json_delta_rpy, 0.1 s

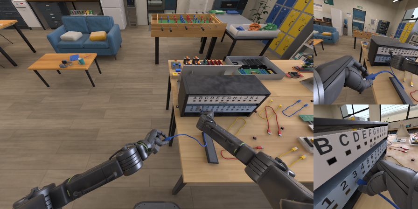R 643 -309 91, 72 17 -67, 23 -97 0, 5, tips 14 26 105, 13 51 105, 6 37 60, -8 34 53, -18 33 48. L 382 -39 231, 13 -76 -64, -98 -17 0, 4, tips 15 -27 104, 14 -49 105, 5 -38 53, -9 -36 47, -18 -35 43. Base. Head 0 48. Camera 133 -1 741, 67 0 -75, 0 -100 0

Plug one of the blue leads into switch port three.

{"right": {"position": {"x": -3.0, "y": -0.1, "z": -0.4}, "rotation": {"roll": 0.1, "pitch": -0.9, "yaw": -0.1}, "grip": 0.03}, "left": {"position": {"x": -0.3, "y": 0.2, "z": 0.1}, "grip": 0.00}}
